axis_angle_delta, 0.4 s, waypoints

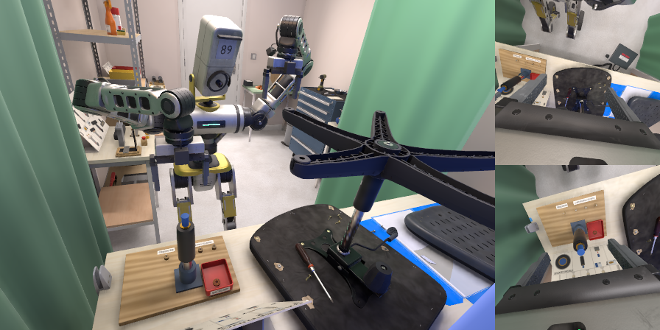R 478 -161 355, 1 0 -100, 1 100 0, 110. L 261 211 533, 0 0 -100, 0 100 0, 110. Base. Camera 1002 -207 707, -80 35 -49, 35 93 9

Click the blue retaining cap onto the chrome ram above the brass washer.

right position: -5.5 0.0 1.5; rotation: -0.89 0.45 0.12 0.7
left position: -0.1 0.0 0.0
base: 0.0 0.0 0.0
